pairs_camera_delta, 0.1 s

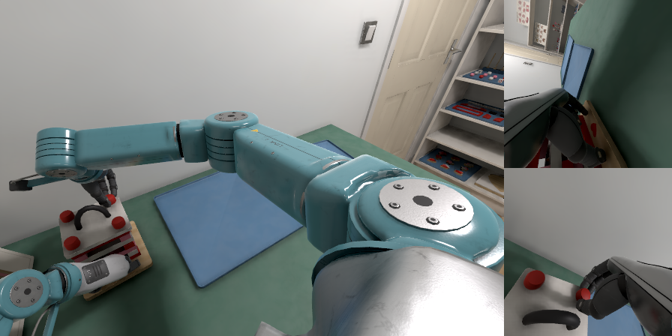R -352 73 593, 0 80 60, -25 -59 77, 18, tips 14 31 124, 24 64 125, 6 65 125. L -313 248 562, -29 43 86, -81 36 -45, 47, tips 10 -4 123, 13 -89 125, 6 -43 73. Base. Head -59 37. Camera 560, 0 -80 -60

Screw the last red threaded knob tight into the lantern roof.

R: position x=+0 y=+0 z=+1 rotation rx=+0.0 ry=+1.0 rz=+0.5 grip=-15 thumb thumb_x=+4 thumb_y=+9 thumb_z=-2 index index_x=-1 index_y=-4 index_z=-1 middle middle_x=+0 middle_y=-4 middle_z=-2 | L: position x=+0 y=+9 z=+3 rotation rx=-1.0 ry=+0.1 rz=+0.0 grip=-2 thumb thumb_x=+5 thumb_y=-1 thumb_z=+1 index index_x=+3 index_y=+2 index_z=+0 middle middle_x=+0 middle_y=+0 middle_z=-1 | base forward=+0 left=+0 turn_left=+0.0 | head pan=+0.2 tilt=+0.0
